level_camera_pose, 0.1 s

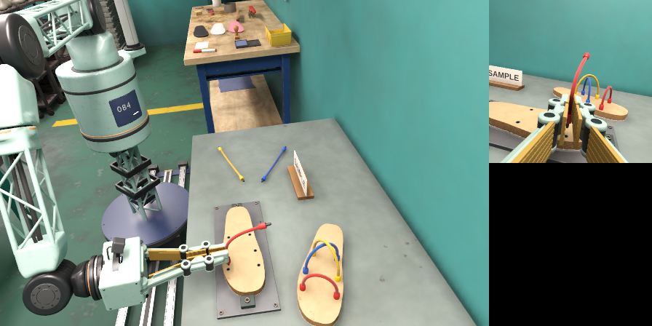R -112 592 476, 96 12 26, 26 0 -97, 6. Base. Camera 1465, -5 59 81, 100 9 0
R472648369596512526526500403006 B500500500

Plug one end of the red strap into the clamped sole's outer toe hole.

R472650369597509523523500403000
